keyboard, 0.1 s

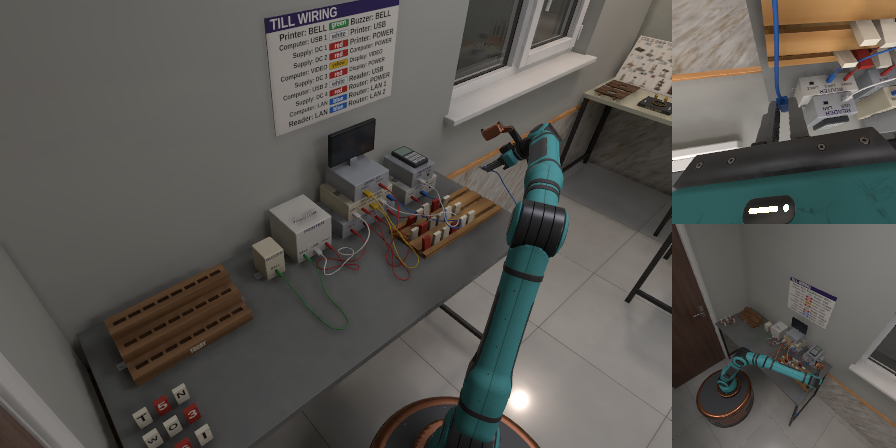R 578 849 1344, -52 75 40, -62 -1 -78, 14. Camera 1807, 0 64 77, 100 0 0

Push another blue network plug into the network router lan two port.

> a21 f17 s1 e2 x14
